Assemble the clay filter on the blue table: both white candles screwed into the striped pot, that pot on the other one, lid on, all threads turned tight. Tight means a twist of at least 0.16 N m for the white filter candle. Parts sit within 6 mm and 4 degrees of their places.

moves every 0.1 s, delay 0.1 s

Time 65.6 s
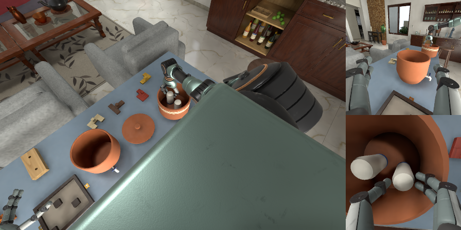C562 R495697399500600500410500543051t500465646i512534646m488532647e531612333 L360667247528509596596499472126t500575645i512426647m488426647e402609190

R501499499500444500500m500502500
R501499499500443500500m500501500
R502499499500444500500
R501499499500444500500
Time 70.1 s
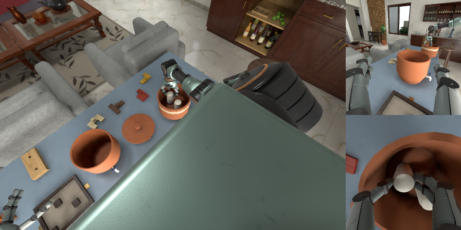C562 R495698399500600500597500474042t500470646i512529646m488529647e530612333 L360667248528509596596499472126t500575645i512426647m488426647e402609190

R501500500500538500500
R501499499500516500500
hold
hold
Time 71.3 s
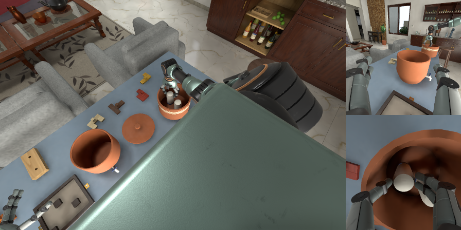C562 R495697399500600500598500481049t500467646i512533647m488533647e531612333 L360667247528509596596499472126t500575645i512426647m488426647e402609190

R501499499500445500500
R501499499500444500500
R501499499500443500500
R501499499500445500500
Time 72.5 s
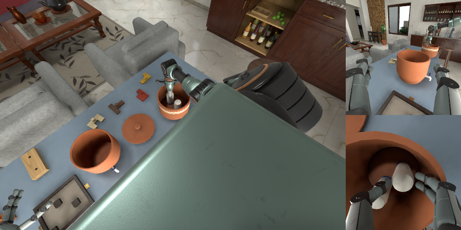C562 R495698399500600500498500600051t500465646i512533647m488534647e530612333 L360667247528509596596499472126t500575645i512426647m488426647e402609190

R501500499500501500500i500495500
R501500499500506500500t500500499i500495500m500494499
R501500500500513500500i500499500m500498499
R501500500500529500500t500507498i500496499m500495499
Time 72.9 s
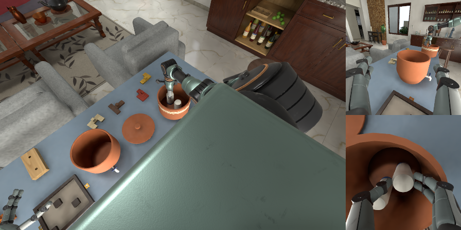C562 R495698399500600500505500600045t500467646i512529647m488529647e530612333 L360667248528509596596499472126t500575645i512426647m488426647e402609191

R501500499500543500500t500514497i500494498m500493498
R501500499500549501500t500517497i500491498m500490498
R501499499501550501500i500491498
R501499500501551500500i500490498
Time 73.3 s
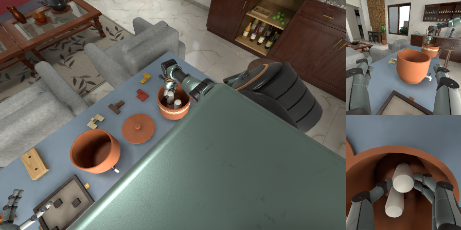C562 R495698399500600500563500578042t500469645i512528646m488529647e530611333 L360667248528509596596499472126t500575645i512426647m488426647e402609190

R501500500500552500500m500489497
R501500500500551500500
R501499500500550500500
R501499499500551500500
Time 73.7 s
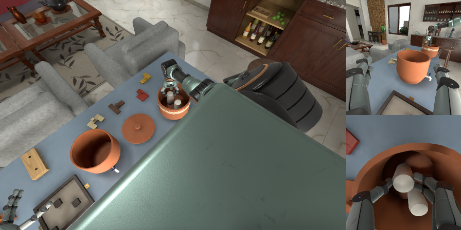C562 R495698399500600500599500511042t500470646i512529647m488529647e530612333 L360667247528509596596498472126t500575645i512426647m488426647e402609190

R501500499500550500500
R501500499500552500500
R501499499500548500500
R501499499500530500500
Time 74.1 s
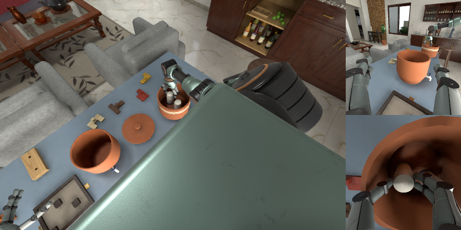C562 R495698399500600501580500441042t500470646i512528647m488530647e530612333 L360667247528509596596499472126t500575645i512426647m488426647e402609190

hold
hold
Ri500493498m500486497
Rt500510497i500495498m500489498 L500499499t500496500i500504500m500504500
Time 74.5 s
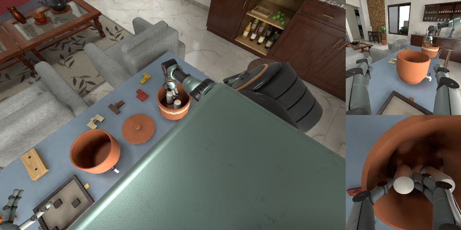C562 R495698399500600501569500428041t500470646i512526646m488530647e530612333 L360667247528509596596499472126t500575645i512426647m488426647e402609190

R498498496t500503499i500498499m500496499 L496498505501497502500t500488500i500512500m500512500
R498496496t500499500i500501500m500501500 L490498513502493505500t500488500i500512500m500512500
R498492497t500498500i500502500m500502500 L480498523503488509500t500490500i500511500m500511500
R498486498t500497500i500503500m500504500 L470496533503482513500t500493500i500511500m500511500
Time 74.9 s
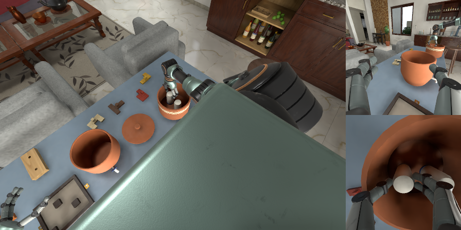C562 R495698399500600500568500427044t500468646i512528646m488531647e531612332 L356667252521508597598504479110t500564646i512437647m488437647e404610189

R499476498500499500500t500496500i500504500m500504500 L462494538503477514500t500494500i500511500m500511500
R498468497500497501500t500497500i500505500m500502500 L460492539504474513500t500494500i500511500m500511500
R491467493500492503500i500504500 L459490536503473511500t500494500i500511500m500511500
R480472487501487506500 L462490530501473508500t500493500i500511500m500511500
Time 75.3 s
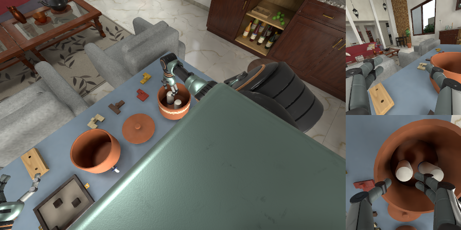C562 R494687398499600501571501429050t500465645i512532646m488534647e536613332 L339664269485503599596524513090t500557646i512450647m488450647e408613194

R467479479502479509500 L466492524500474505500t500492500i500511500m500511500
R456486472504471511500 L469494520499474502500t500492500i500511500m500511500
R449491468506467513500 L474497516498475498500t500491500i500505500m500505500
R447493468507466514500 L481500513498477494500t500491500i500505500m500505500
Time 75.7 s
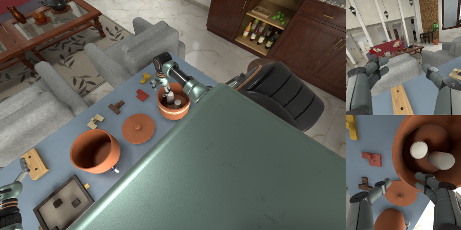C562 R477679388484599503590515459051t500465645i512533646m488534647e537617326 L323661279450502586583529548069t500548646i512462647m488462647e413617199

R446494467509465514500 L488504511497479491500t500491500i500503500m500503500
R448494468511467513500 L494507511496482489500t500491500
R448495468513468513500 L503510512495485486500t500493499i500508499m500508499
R449495469514469513500 L509512512495488485500t500498500i500501500m500501500
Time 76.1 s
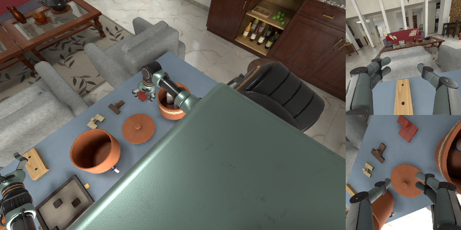C562 R453676374463593503593536511051t500465645i512533646m488534647e531622316 L318664284428515568569521569055t500537646i512465647m488465647e419620205

R459495474513475511500 L509509507497492489500t500499500
R470496481511483508500
R476497485509486507500 L501499499499499499500
R477497486508486506500
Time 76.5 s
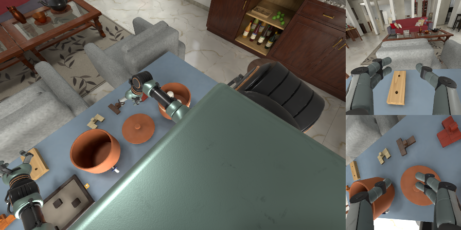C562 R435675364449586505576543548051t500465645i512533646m488534647e523624306 L320668287425527560565515575052t500536646i512467647m488467647e424622208

R483497489506490504500
hold
R500499499 L501498500
R502499500500500501500
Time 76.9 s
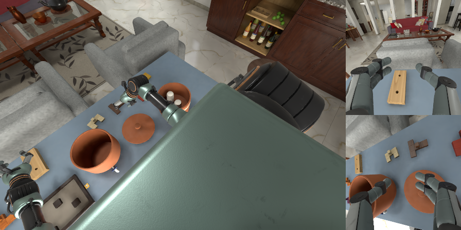C562 R429674361445583504568542560051t500465645i512533646m488534647e520624303 L320668287424528559564515575052t500535646i512466647m488466647e424622208

hold
hold
hold
R495499496502497501500 L501496499499498499500
R488498492505494503500 L505493502499497496500
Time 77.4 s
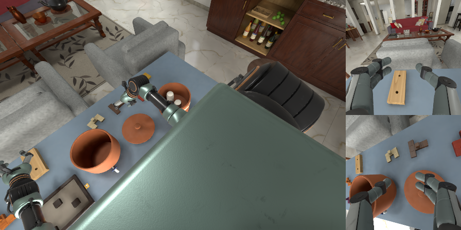C562 R429674361444583504568543560051t500465645i512533646m488534647e520625303 L320668287424528559564516575052t500535646i512466647m488466647e424621208

R479497486509489505500 L512491507498497491500
R474497483511486506500 L520489510497498486500
R474497483511487506500 L529488514496499483500
R479497487509489506500 L535491517496500480500
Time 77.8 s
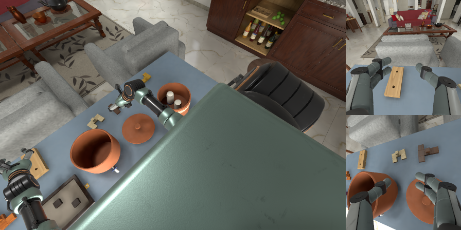C562 R421673356438578505555539574051t500465645i512533646m488534647e516624299 L325665289426539555563510577052t500535646i512466647m488466647e428623208

R488498493505493504500 L542495521496503479500
R496499497 L547500524497507479500
L548506524498509480500
L549508523499511482500
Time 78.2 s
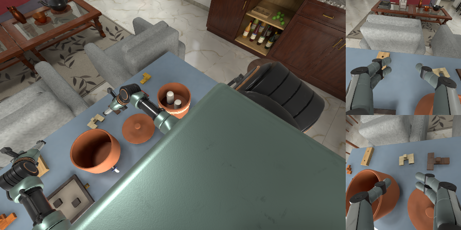C562 R414673352433574505544535583051t500465645i512533646m488534647e513624297 L343664298444562555567494574052t500535646i512466647m488466647e434624212

L549511521500512484500
L547513519501513485500
L541511517501513487500
L536509514502512489500
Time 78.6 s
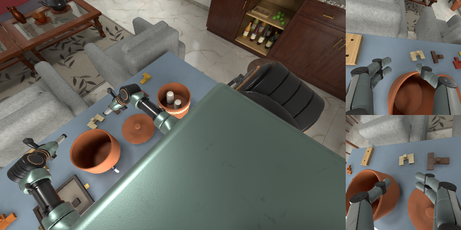C562 R414673352433574505544535582051t500465645i512533646m488534647e513624297 L364669308472573562575477562052t500535646i512466647m488466647e438624217

L526506509502509493500
L517503505501505496500
L509501502
L503500500500501499500
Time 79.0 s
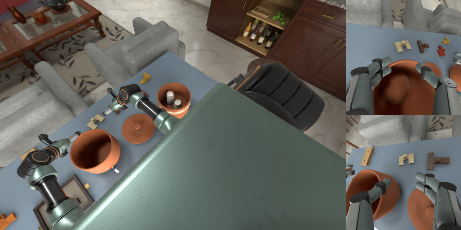C562 R414673352433574504545535582051t500465645i512533646m488534647e513624297 L377672313489574566580467551052t500535646i512466647m488466647e440624219

hold
hold
hold
hold
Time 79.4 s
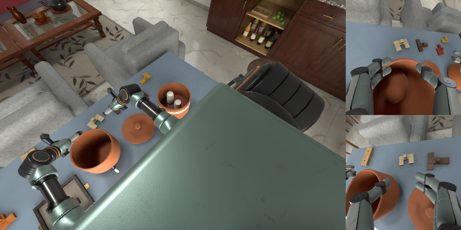C562 R414673352433574505545535582051t500465645i512533646m488534647e513624297 L377673313491575566580466550052t500535646i512466647m488466647e440624219

L501498499
L501497498
hold
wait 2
B500499497
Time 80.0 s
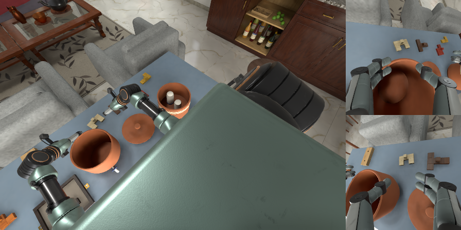C562 R414673352433574505545535582051t500465645i512533646m488534647e513624297 L377672313491574566580466550052t500535646i512466647m488466647e440624219

B499495487
L501499500 B498490474
B497485461
B496480449
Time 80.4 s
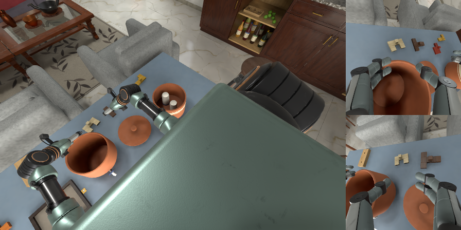C561 R415673353433575505545535583051t500465645i512533646m488534647e512624297 L378673314491574566580465550052t500535646i512466647m488466647e441624218

B496477439
B495474432
B494473428
R501498499 B494473428
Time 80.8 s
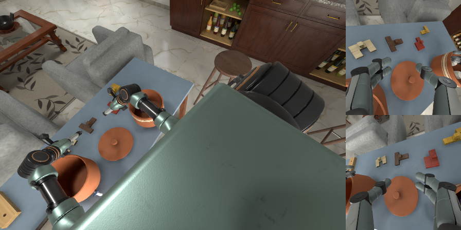C562 R414673352433574504545535582051t500465645i512533646m488534647e510624295 L378672313491575566580466550052t500535646i512466647m488466647e439624216

B494473428
R500498498501500500500 B494474430
B495477437
B496480447
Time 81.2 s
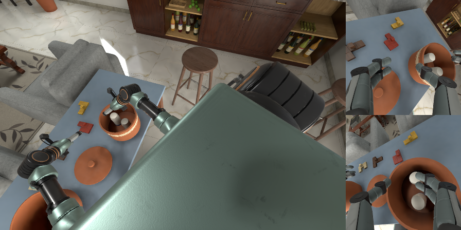C562 R414673352433574505544535583051t500465645i512533646m488534647e510624295 L377672313491575566580466550052t500535646i512466647m488466647e439624216

B497484457
B498489469
B499494482
hold
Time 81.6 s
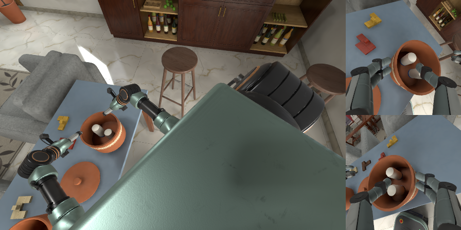C562 R414673352433574505544535583051t500465645i512533646m488534647e511624295 L377672313490575566580466550052t500535646i512466647m488466647e439624217

hold
hold
hold
hold
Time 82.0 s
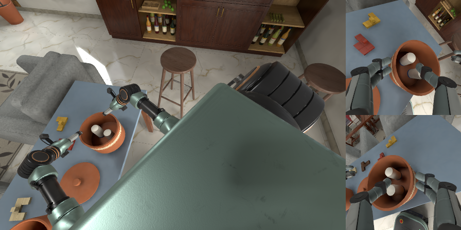C562 R414673353433574505545534583051t500465645i512533646m488534647e513624297 L378673313491575566580466550052t500535646i512466647m488466647e440624219

hold
R501507499t500505500i500495500m500495500 L501506499t500494500i500505500m500505500
R499516498 L499515498
R499524498t500505500m500495500 L499524498i500505500m500505500
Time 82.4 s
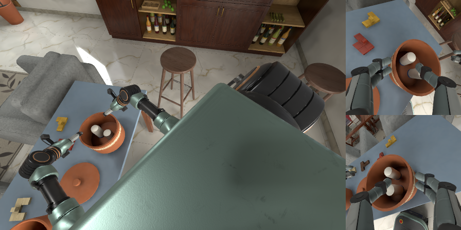C562 R414675352433574505544535583048t500467646i512532646m488532647e512624296 L377675313491575566580466550048t500533646i512468647m488468647e439624219

R500528499t500505500i500496500m500495500 L500528499t500494500i500506500m500506500
R502529500t500505500i500496500m500495500 L501528500t500494500i500506500m500506500
R502525500t500505500i500496500m500495500 L502525500t500494500i500506500m500506500
R501521500t500505500i500496500m500495500 L502522499t500494500i500506500m500506500
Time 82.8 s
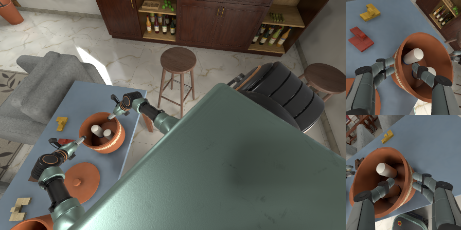C562 R414687352433574505544535583037t500473646i512527646m488527647e511623299 L377687313491575566580466550035t500526646i512474647m488474647e438623220

R501519499t500505500i500496500m500495500 L501519499t500494500i500506500m500506500
R501514499t500505500i500496500m500495500 L500515499t500494500i500506500m500506500
R501507499t500505500i500496500m500495500 L500509499t500494500i500506500m500506500
R501502499500499500500t500505500i500496500m500495500 Lt500494500i500506500m500506500
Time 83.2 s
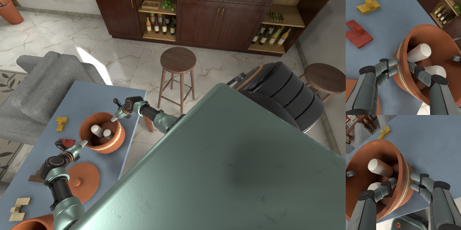C562 R414695352433574505544535583026t500479645i512522646m488521647e510622301 L377695313491574566580466550021t500519646i512481647m488481647e435622221

Rt500505500i500496500m500495500 L502500499t500494500i500506500m500506500
Rt500505500i500496500m500495500 Lt500494500i500506500m500506500
Rt500505500i500496500m500495500 L501499499t500494500i500506500m500506500
Rt500505500i500496500m500495500 Lt500494500i500506500m500501500
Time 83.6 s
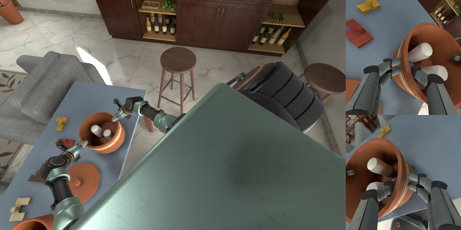C562 R414696352433574504544535583015t500484645i512518646m488516647e509622302 L377695313491575566580466550008t500512646i512487647m488487647e435622222

Rt500505500i500496500m500495500 Lt500498499i500502499m500503499
Rt500499500i500496500m500495500 Lt500486493i500510495m500512495
Ri500496501m500495500 L501499500501500500500t500474484i500520489m500522489
Ri500496500m500500499 Lt500467477i500526485m500527485
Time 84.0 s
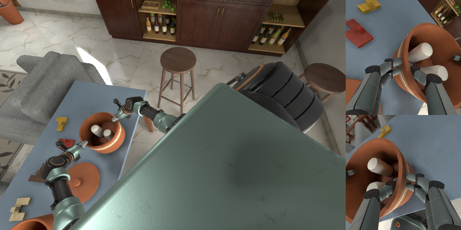C562 R414695352433574504544535583009t500486646i512514646m488511647e509622302 L377696313490575566580466550004t500510646i512490647m488488647e435622222

Ri500495500 Lt500469479
Ri500494500 Li500525487
Rt500501500i500498500
Rt500512495i500492496m500491497
Rt500522489i500484491m500483493
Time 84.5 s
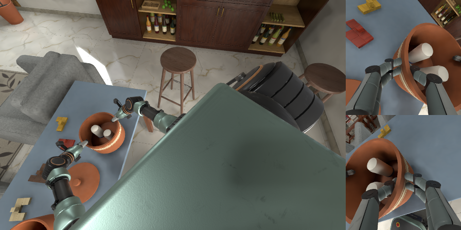C562 R414695352433574504544535583009t500485646i512510647m488511646e509622301 L377696313490575566580467550002t500509645i512491646m488489646e435622221

Rt500529483i500477487m500478489
hold
R501498498t500522488i500482491m500483492
Rt500521489 L501497498
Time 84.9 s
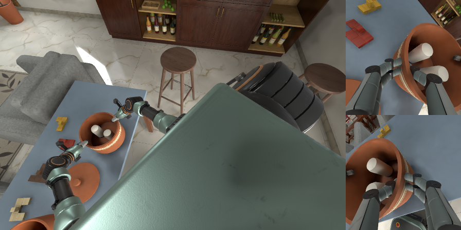C562 R414696352434575505544534583003t500488644i512509646m488509645e509622301 L377696313490575566580466550002t500509645i512491646m488489646e436622221

hold
hold
R501495498 L502494498
R501490498 L502490498
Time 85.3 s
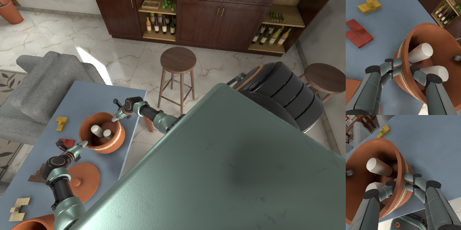C562 R414696352434575505545534583003t500488644i512509646m488509645e509622301 L377696313490575566580467550002t500509645i512490646m488489646e436622221

R501480498t500524487i500480490m500481491 L501480499
R500468500t500527484i500478488m500478489 L501468500
R500459500t500529482i500475486m500476487 L501458500
R501452501 L500451500
